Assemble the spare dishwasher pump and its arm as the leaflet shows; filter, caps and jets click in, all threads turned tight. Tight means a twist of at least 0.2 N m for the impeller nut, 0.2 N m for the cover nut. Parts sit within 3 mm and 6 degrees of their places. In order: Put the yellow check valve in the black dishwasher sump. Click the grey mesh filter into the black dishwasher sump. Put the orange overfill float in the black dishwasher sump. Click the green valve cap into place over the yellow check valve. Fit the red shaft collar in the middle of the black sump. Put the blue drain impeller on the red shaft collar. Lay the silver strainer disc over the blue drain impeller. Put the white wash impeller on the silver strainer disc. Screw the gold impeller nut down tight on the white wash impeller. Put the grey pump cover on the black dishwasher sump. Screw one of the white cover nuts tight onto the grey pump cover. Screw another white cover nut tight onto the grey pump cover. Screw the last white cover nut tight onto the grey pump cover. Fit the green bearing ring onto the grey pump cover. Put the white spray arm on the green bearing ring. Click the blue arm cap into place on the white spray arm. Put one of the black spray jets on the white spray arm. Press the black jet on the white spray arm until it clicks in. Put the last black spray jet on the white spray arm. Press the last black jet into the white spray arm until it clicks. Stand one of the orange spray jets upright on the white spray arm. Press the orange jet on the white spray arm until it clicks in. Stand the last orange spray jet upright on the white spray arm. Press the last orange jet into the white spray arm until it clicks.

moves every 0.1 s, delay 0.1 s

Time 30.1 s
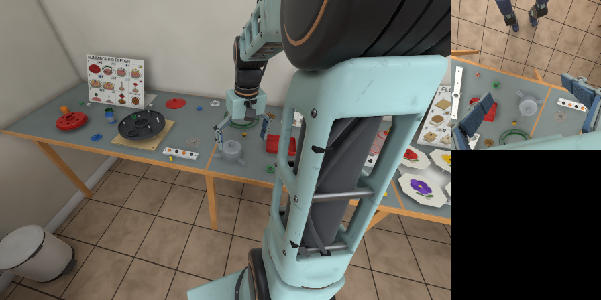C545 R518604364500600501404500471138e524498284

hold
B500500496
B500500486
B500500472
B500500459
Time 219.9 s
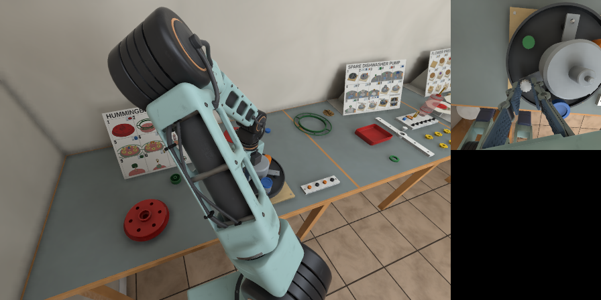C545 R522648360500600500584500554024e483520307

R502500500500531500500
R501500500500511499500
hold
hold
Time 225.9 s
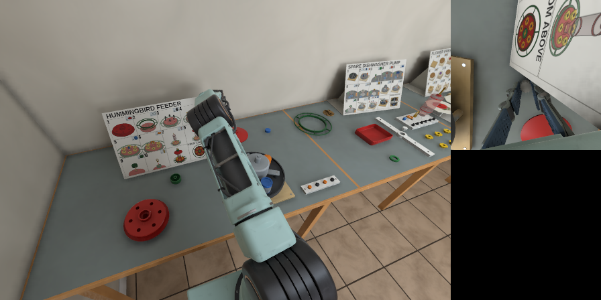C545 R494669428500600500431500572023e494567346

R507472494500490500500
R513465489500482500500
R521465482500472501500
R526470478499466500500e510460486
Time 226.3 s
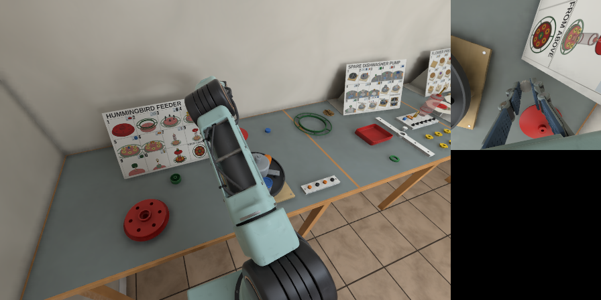C545 R499656424500600501417499556023e495556342

R528474477499463500500
R528478476499462500500
R529483476499463500500
R529485477499463499500
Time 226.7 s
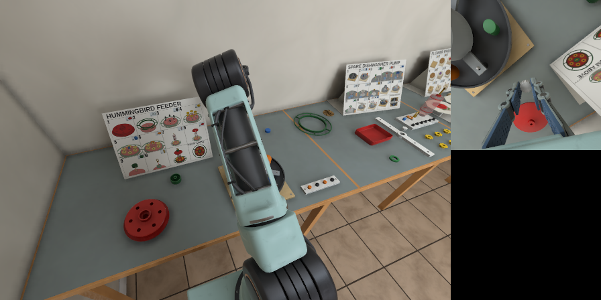C545 R511646413499600501400499504023e501538336

R528486477499463499500
R528488477499463500500
R527492477499464500500
R525497479499467500500
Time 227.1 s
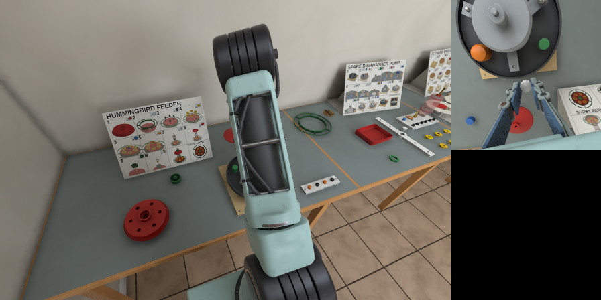C545 R523640403500600500413500450023e511527329

R517504485499477500500
R509510492500487500500
R504508497500494500500
hold
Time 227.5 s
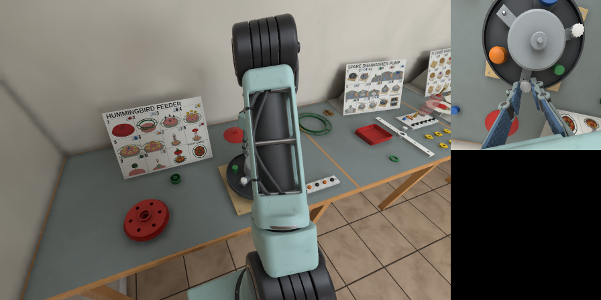C545 R529643397500600500433499426023e518522326

hold
R501503500
R502507500
R501508500
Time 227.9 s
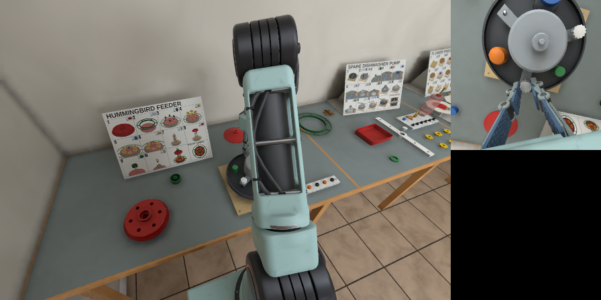C545 R530643397500600500433499426023e518523327

R500507501
R500507500
R500507500e496503503
hold
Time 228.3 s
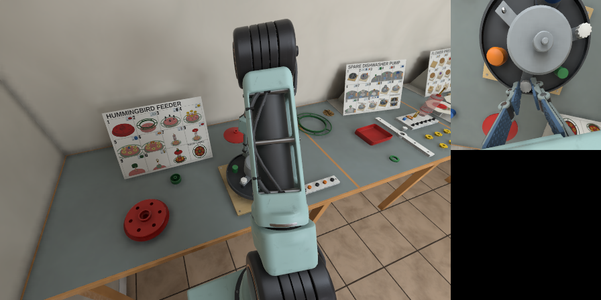C545 R530647397499600500433499426023e518524328

hold
hold
R501502501500521500500
R501502501500543499500
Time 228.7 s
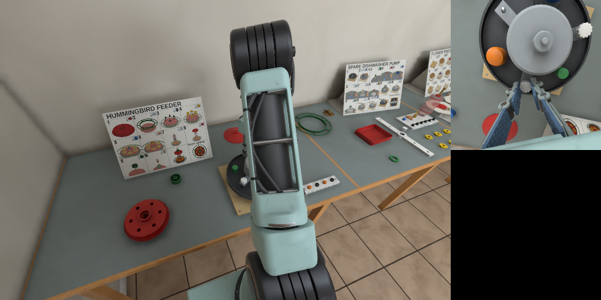C545 R530647397499600500430499428023e517525329

R501502501500552499500
R501502501499553499500
R501502501499553499500
R501502501500552499500
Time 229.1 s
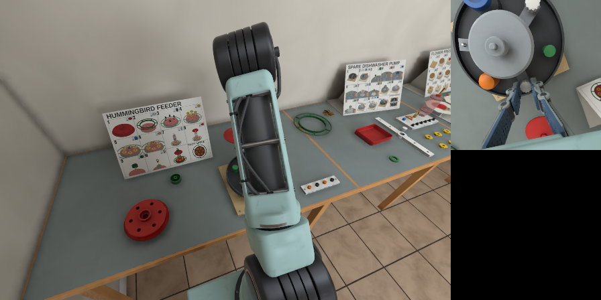C545 R530647397499600499400499496023e511526329

R501502501500553499500e479509501
R501502501499553498500
R501502501499553498500
R502502501499552499500
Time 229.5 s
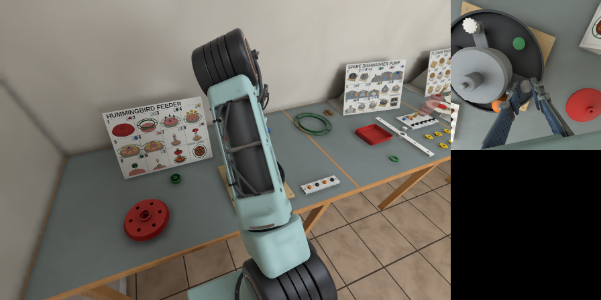C545 R530647397499600500427499568023e504529329

R502501501499551499500
R502501501499553498500
R502501501499553498500
R502501501499553498500
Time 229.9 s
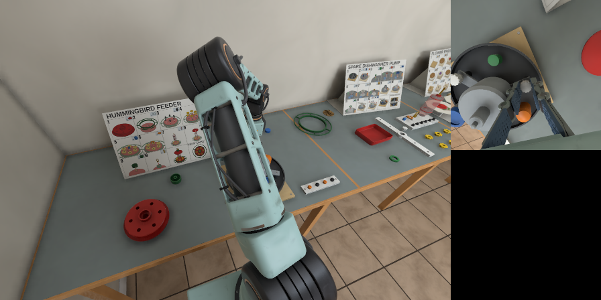C545 R530647397499600500495500600023e497532330

R502501501499552498500e481515502
R502501501499553498500
R502501501499553499500
R502501501499552499500
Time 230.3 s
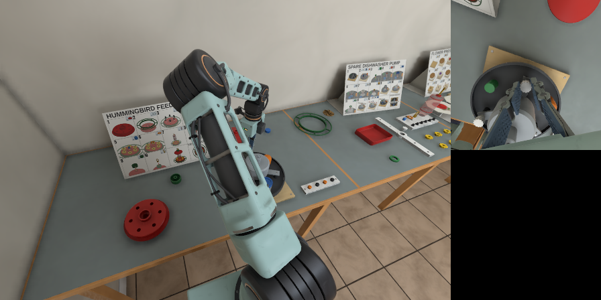C545 R530647397499600500568501573023e490537330

R502501501499551499500
R502501501499553499500e485517502
R502501501499553499500
R502501501499546498511
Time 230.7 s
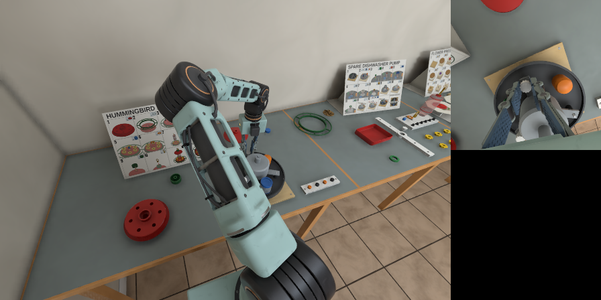C545 R530647397498600500600502506023e485543331

R502501501500509499500
R502500500500469500500
R500499500500450500500e509489499
R499500500500447500500
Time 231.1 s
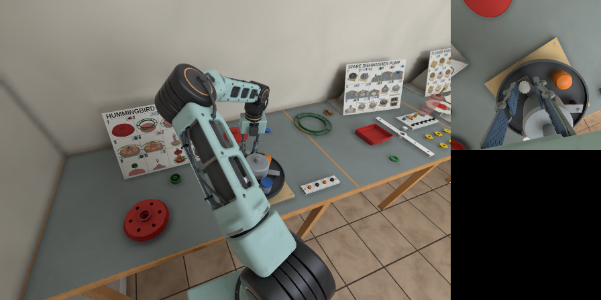C545 R530647397499600499599501511034e484544331

R499501500500446500500
R500500500500446501500
R500499500500446501500e513488499
R500499500501446501500
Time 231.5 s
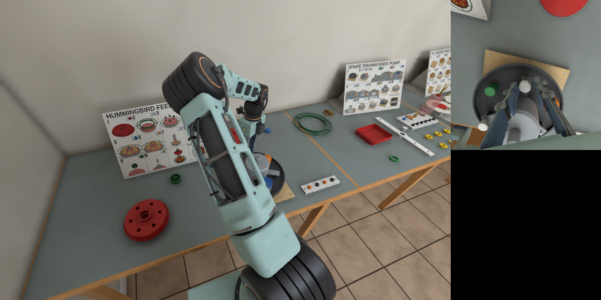C545 R530648397499600499560501580034e489539331

R500500500501447501500
R500500500500446501500
R500500500500446500500
R500500500500446500500e514492499
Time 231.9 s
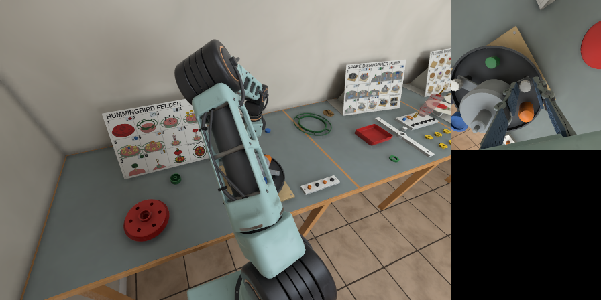C545 R530648397499600499483500599034e496533330

R500500499500446501500
R501500499500447501500
R501500500500446501500
R500500500500447501500
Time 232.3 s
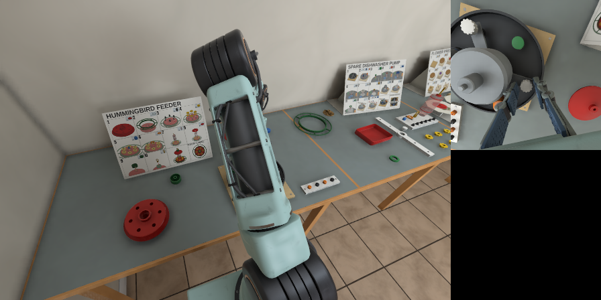C545 R530647397500600499417500556034e503529330

R499500500500447501500e515494499
R499500500501447501500
R499500500500447501500
R500500500500447501500
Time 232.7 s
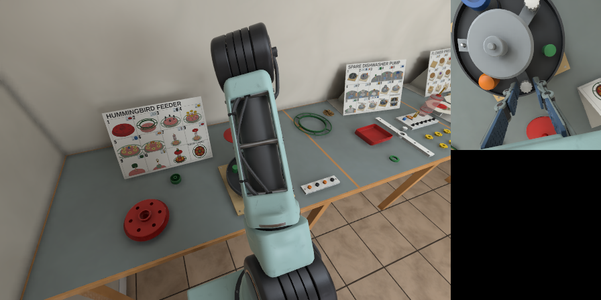C545 R530647397500600500402500478034e511526329

R500499501500447501500
R500500500500447501500
R500500500501447501500e514497499
R500500499501447501500
